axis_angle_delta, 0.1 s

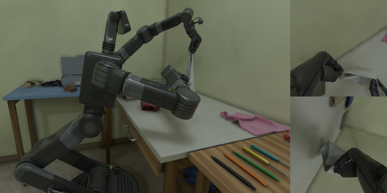R 546 77 940, 91 9 -40, -10 99 -1, 0, tips 16 39 126, 22 54 126, 6 51 127, -12 47 122, -27 49 109. L 597 143 1153, -11 11 -99, -94 -33 7, 0, tips 14 -45 123, 21 -49 125, 4 -48 125, -13 -47 122, -28 -49 110. Base. Camera 105 -900 1139, 17 95 -26, 99 -17 4

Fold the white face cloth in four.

right position: 0.0 0.0 0.0; thumb: 0.4 3.9 -1.9; index: -0.3 -2.0 -0.9; middle: -0.2 -1.3 -0.7; ring: 0.0 0.0 0.0; little: 0.0 0.0 0.0
left position: 0.0 0.0 0.0; rotation: 1.00 -0.08 0.01 0.1; thumb: 0.6 -2.8 -1.5; index: -0.3 1.8 -0.9; middle: 0.1 0.7 -0.4; ring: 0.0 0.0 0.0; little: 0.0 0.0 0.0
base: 0.0 0.0 0.0
